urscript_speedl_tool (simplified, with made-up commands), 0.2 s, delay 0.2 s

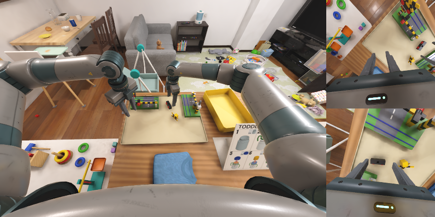R 62 610 540, 0 100 -1, 30 -1 -95, 91. L -167 457 329, 0 100 0, 56 0 83, 39. Camera 697, 0 80 60, 100 0 0

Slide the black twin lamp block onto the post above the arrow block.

right: speedl(in_tool([-0.001, -0.003, 0.023, 0.00, 0.02, 0.01]), a=5)
right: rq_move(67)
left: speedl(in_tool([0.000, 0.000, 0.000, 0.00, 0.00, 0.00]), a=5)
left: rq_move(178)
